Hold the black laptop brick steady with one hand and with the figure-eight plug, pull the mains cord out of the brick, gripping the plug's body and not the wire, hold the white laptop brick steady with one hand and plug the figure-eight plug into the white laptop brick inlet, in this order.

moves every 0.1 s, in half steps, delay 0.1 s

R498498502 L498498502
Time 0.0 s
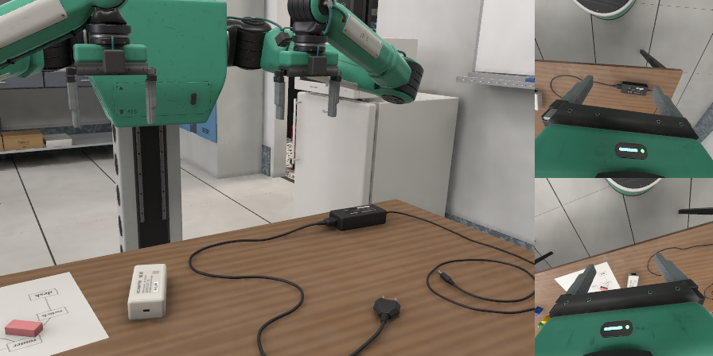C515 R435537460499600500590501543110e352521445 L520539506501600500591499542110e579523565

B503499505
B510498517
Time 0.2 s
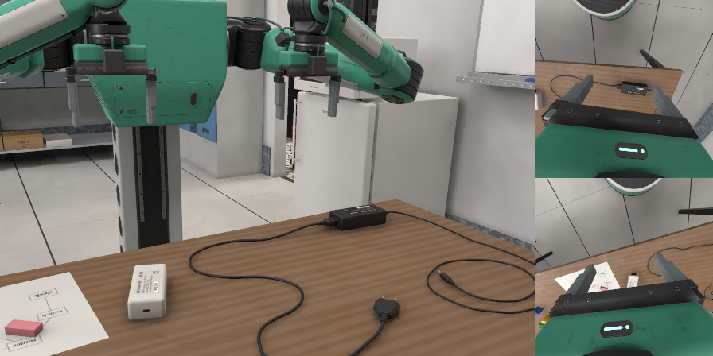C515 R435537460499600500590501543110e352521445 L520539506501600500591499542110e579523565

B520497533
B529496548
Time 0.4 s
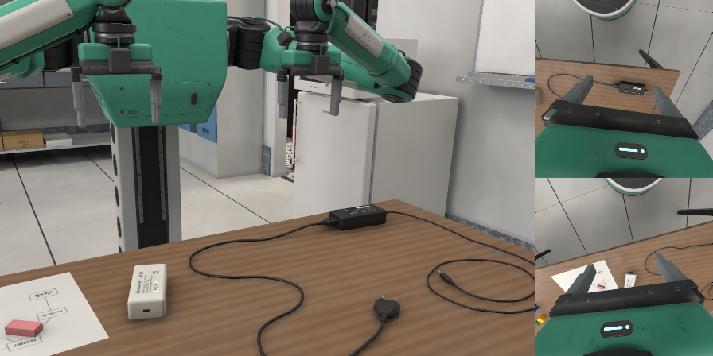C515 R437536459500600500589500545110e355521442 L521538507501600500590499544110e579523567

B535495560
B539494567
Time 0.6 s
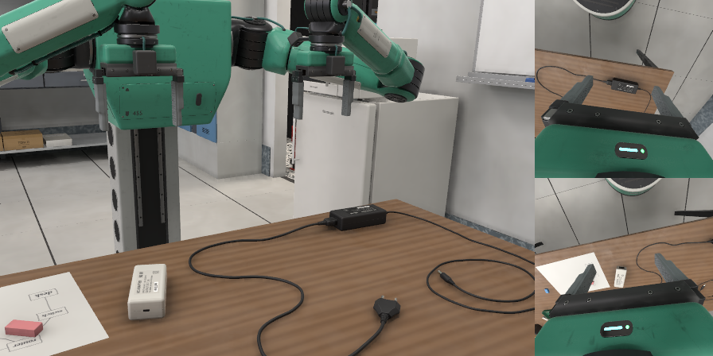C515 R451537453500600500585500553110e367521432 L531539509501600500585499552110e582523572

B541494569
B540495566
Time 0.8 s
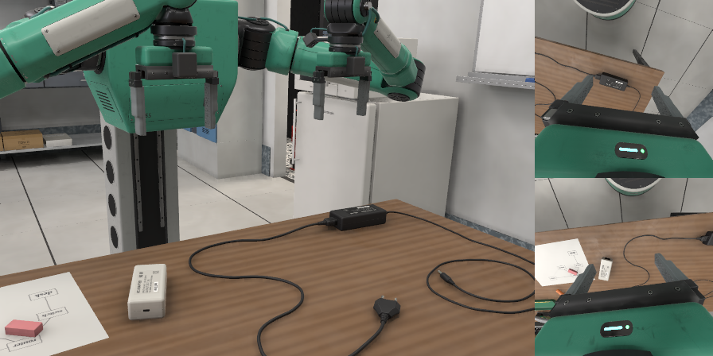C515 R467537448499600500579501561110e384521419 L540539512500600500580499561110e584523580

B536495560
B529496549
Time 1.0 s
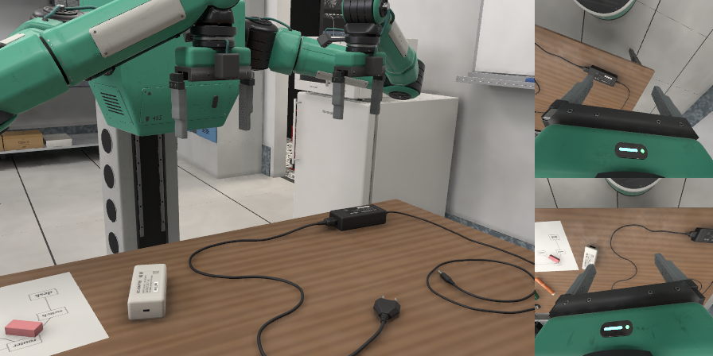C515 R482537445499600500573501568110e403521408 L549539515500600500573499568110e587523588

B520497535
L496496504 B510498518
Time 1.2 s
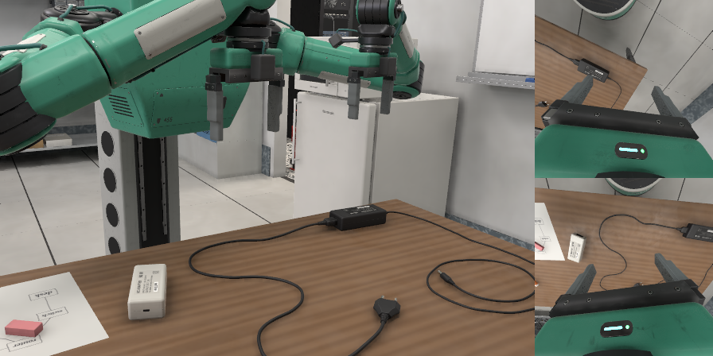C515 R491537444499600500569501572110e419521401 L554539518500600501570499572110e588523594

hold
hold
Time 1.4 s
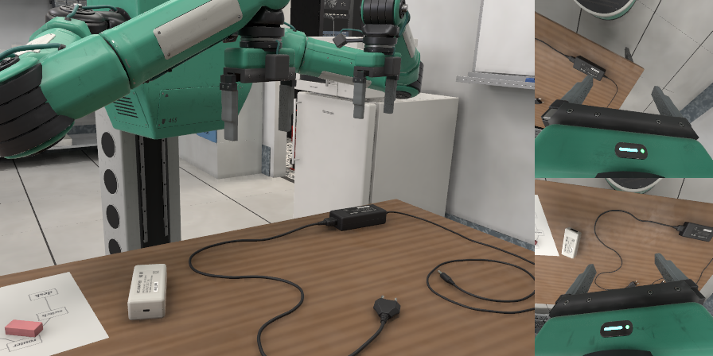C515 R496537444499600500567501574110e425521398 L557539520500600500567500574110e588523597

hold
hold
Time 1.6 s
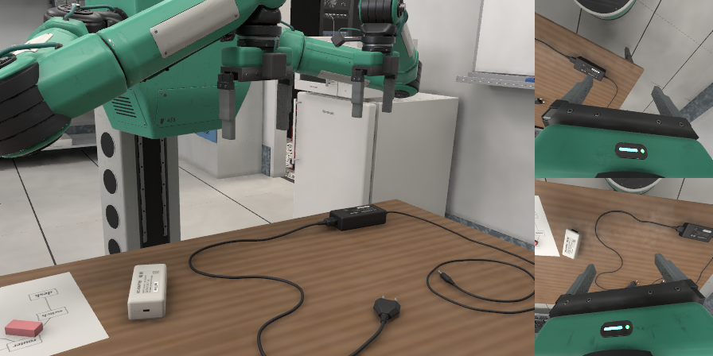C515 R496536445500600500567501574110e425521398 L556539520501600500567499574110e588523597

hold
hold
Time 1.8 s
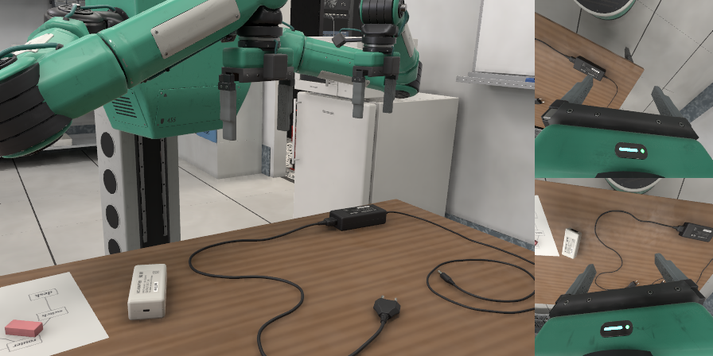C515 R496537444499600500567501574110e425521399 L556539520500600500567499574110e588523597

R498498502
hold
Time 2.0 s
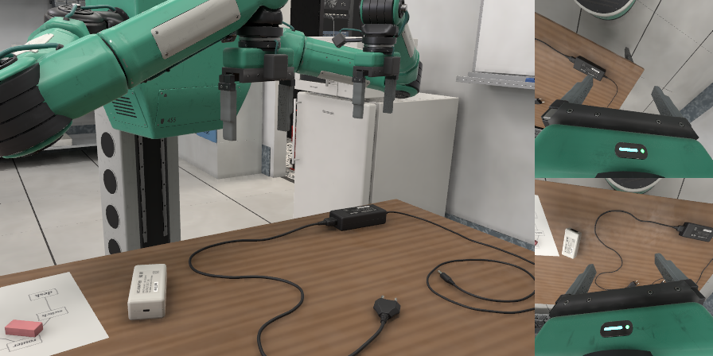C515 R496537444499600500567501574110e425521399 L556539520500600500567499574110e588523597

hold
R507506509500494500460e504490498 L498506494498508498466e502490502
R515514519500488500460e510476499 L499514484498520498500e506480504
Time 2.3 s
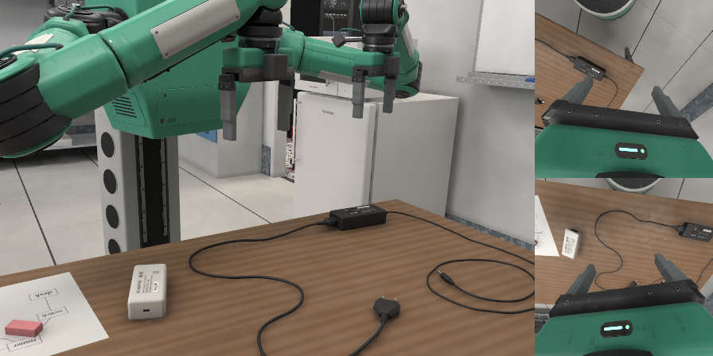C515 R496537444499600500567501574110e425521399 L556539520500600500567499574110e588523597

R526520530500480500460e520468499 L500522476496534496500e506474502
R533526539500472498500e530464502 L500528470492546495500e504470502
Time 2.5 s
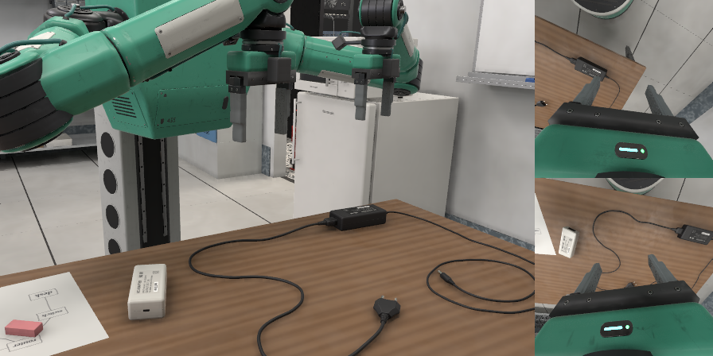C515 R498538446499600500564501577076e426518398 L556540518501600500572499569076e588521597

R537530543500466498500e534460505 L501530466490552495500e504478502
R535532543500466498500e538462507 L501530464490556495500e502498498
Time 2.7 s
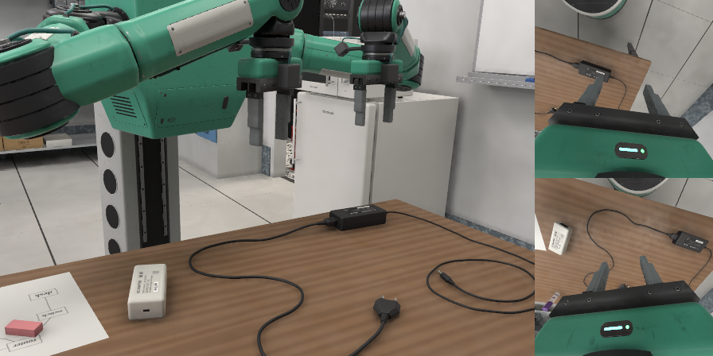C515 R501541450499600500556501583058e429515399 L557544515503600497583499556076e589518597

R535530541500466500500e543486511 L499530464488556495500
R535530539500466500500e551508518 L497532464488556497500
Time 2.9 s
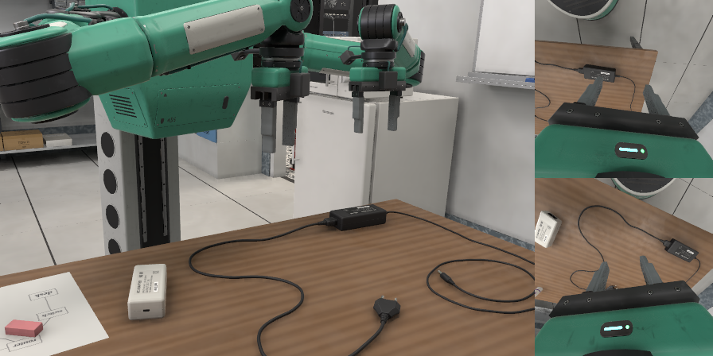C515 R505545455500600499544501590058e433510399 L557547511503600493593500538076e589517597

R537532541500466498500e551516520 L497532464488556499500
R537534541502466498500 L497532466490556499500
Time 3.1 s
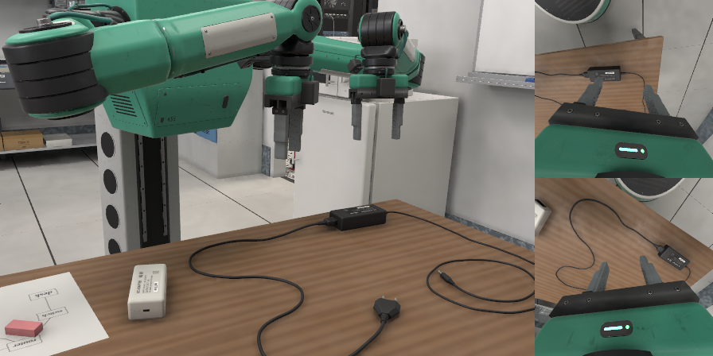C515 R508548458499600499536501593058e439511401 L557550508503599490597500523076e589519596

R535532541500464498500 L497532466490556499500
R535532541500464498500 L495532466488556501500
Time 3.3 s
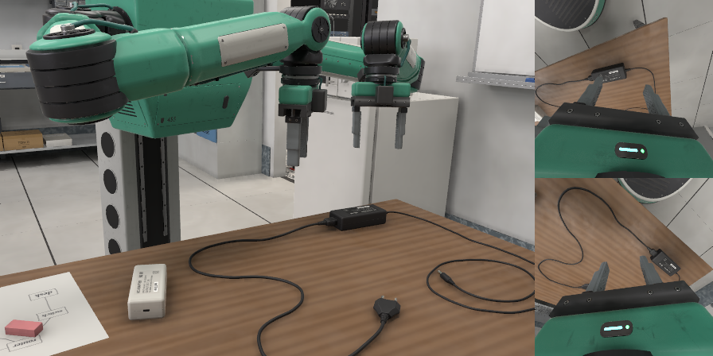C515 R514552463499600500520500598058e444512403 L557554503500599485600500497076e588521596

R535534541500466500500 L494532467488556503500e493538491
R535534541500466500500 L494534469490556503500
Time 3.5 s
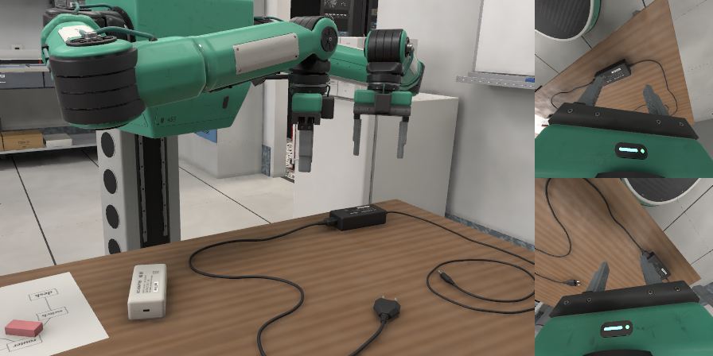C515 R518556467500600500507500600058e449514406 L556558499496598482597500476076e588524595

R535536537500466498500 L492538473490556503500
R532538534500466498500 L490538477490556505500
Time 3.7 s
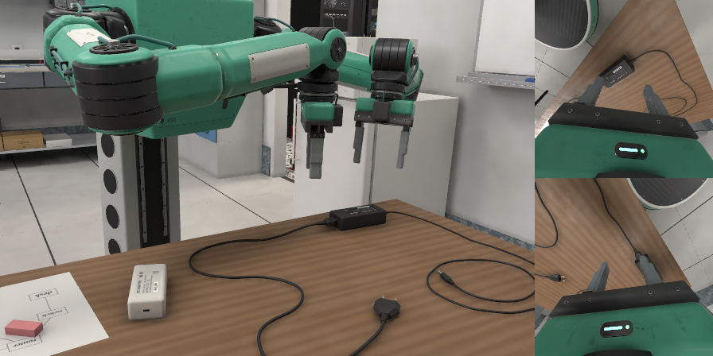C515 R522560472499600500494500600058e454516408 L556562496490597480590500456076e587528594

R528544532500466498500 L489540481492554505500
R526548528500466500500 L487540487494554506500
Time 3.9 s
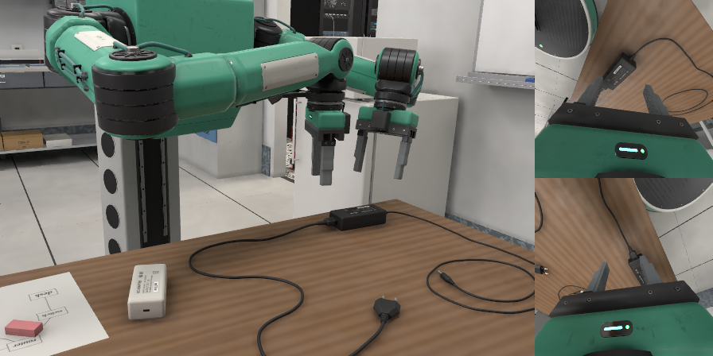C515 R525564475500600500481500598058e458518411 L555566493484596479579500439076e586531593

R519550519500470500500 L486540493494548506500
R513550513500476498500 L488538497496540506500
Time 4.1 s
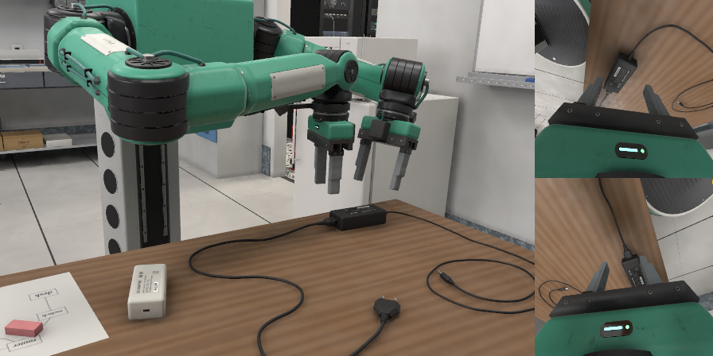C515 R528568478500600500472500596058e461521414 L555570492479596480569500427076e586533592

R508538505500482498500 L490528499496530504500
R502524502500488498500 L492516499498520504500
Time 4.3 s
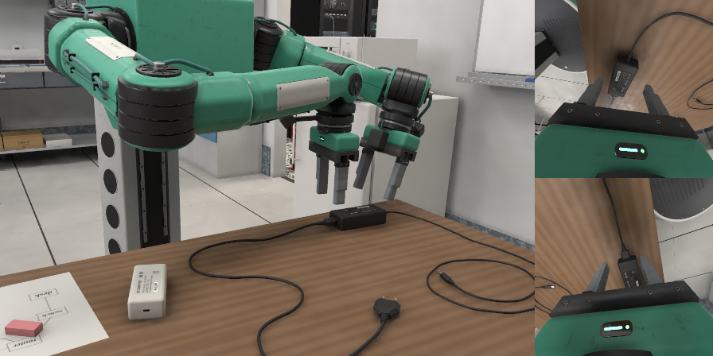C515 R530574480499600500462500592058e463523415 L554574491473595482555500417076e585535591

R500510502 L494508500
hold
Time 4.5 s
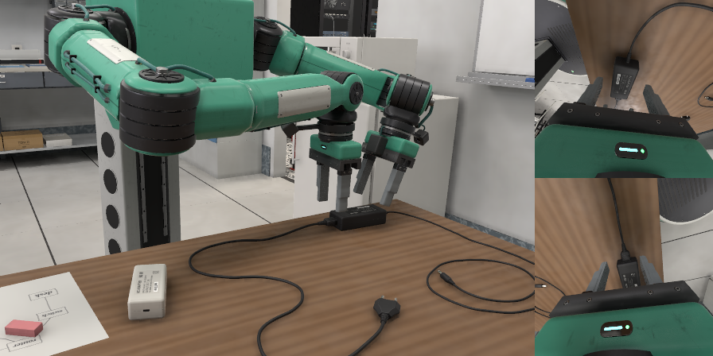C515 R531578480500600500455500590058e463524416 L553578491469594485545500411076e585537590

R498500500
hold
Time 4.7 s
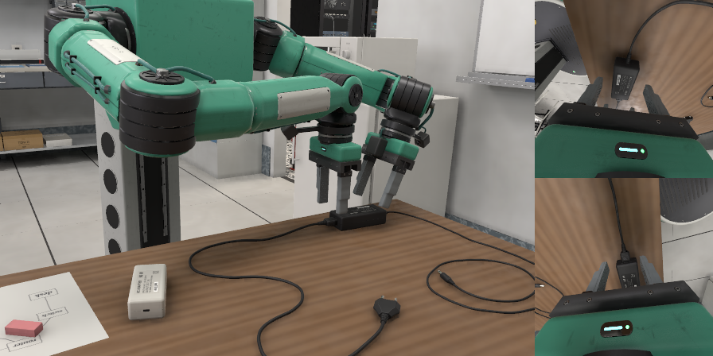C515 R531579480500600500455500589058e463525416 L552578491469594485544500410076e585537590

hold
hold
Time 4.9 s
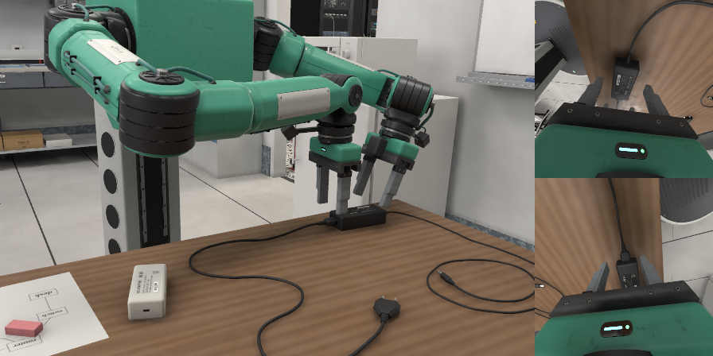C515 R531579480500600500455500589058e463525416 L553578491469594485545500411076e585537590

hold
hold
R496496500 L496496500
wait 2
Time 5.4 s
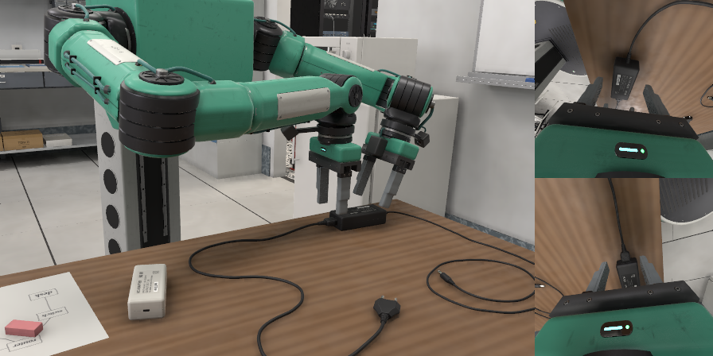C515 R531579480500600500455500589058e463525416 L552578491469594485545500411076e585537590

hold
R496508502 L498508500
R494520504 L496518500
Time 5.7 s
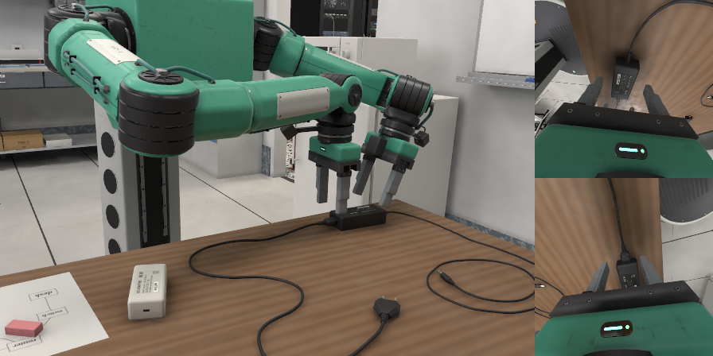C515 R531579480500600500455500589058e463525416 L552578491469594485545500411076e585537590

R494534504 L496530500
R496540502 L496536500
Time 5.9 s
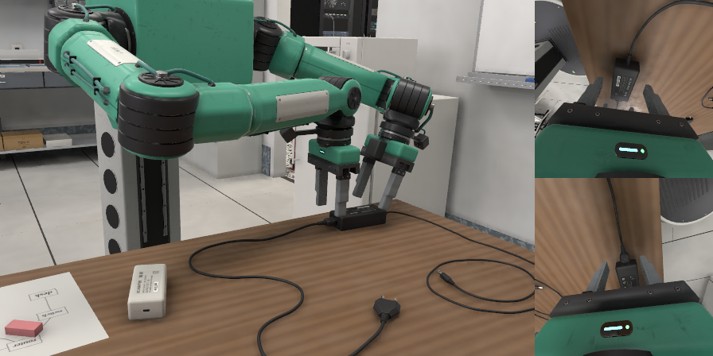C515 R530581481500600500455500589058e463526416 L552580491469594485545500411076e584538590

R496534500 L496534500
R496526500 L496524500
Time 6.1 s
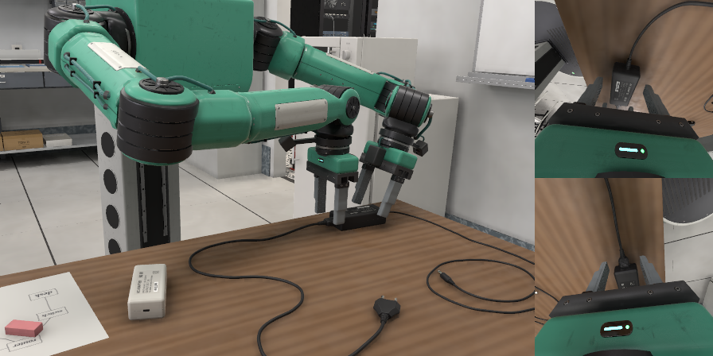C515 R530585481500600500455500589058e462528416 L552584491469594485545500411076e584539590

R498512500 L498512502
hold
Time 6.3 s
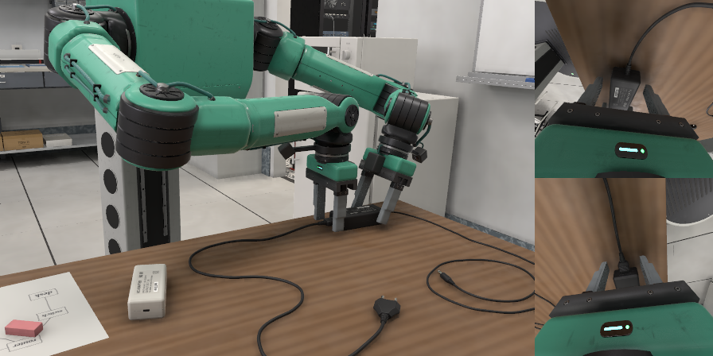C515 R530588481500600500455500589058e462529416 L552587491469594485545500411076e583541590

hold
R498498500
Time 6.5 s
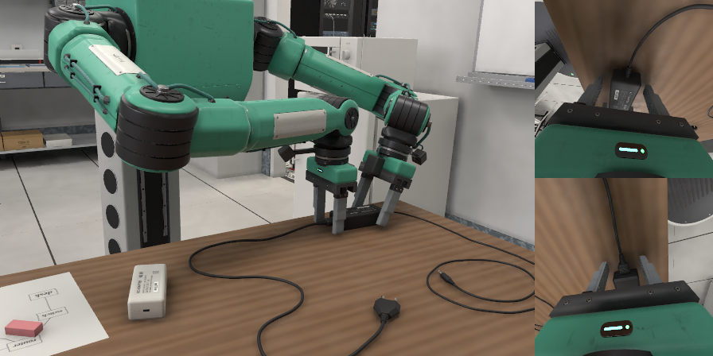C515 R530589481500600500455500589058e462530416 L552587491469594485545500411076e583541591

L498498500500500500460
L498498500500500500460
L498498500500500500460
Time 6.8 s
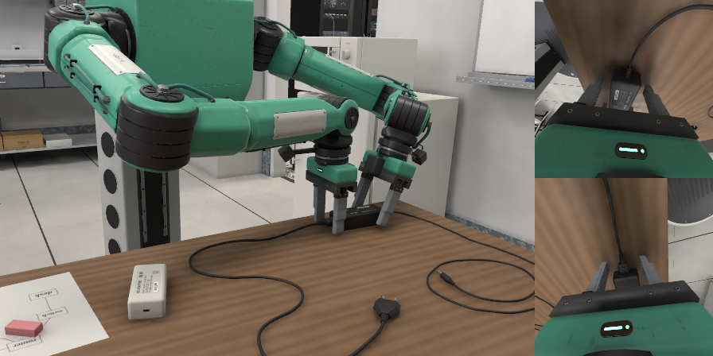C515 R530589481500600500455500589058e462530416 L552587491469594485545500411071e583541591

L496498500500500500460
L496498500500500498490
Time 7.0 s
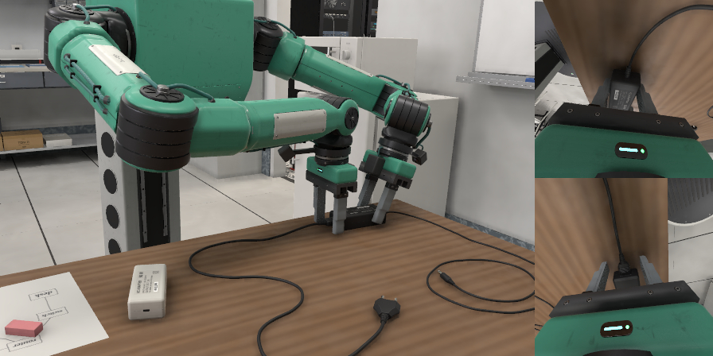C515 R530589481500600500455500589058e462530416 L552587491469594485545500411047e583541591

L498498500500500498490
L498498500500500500490
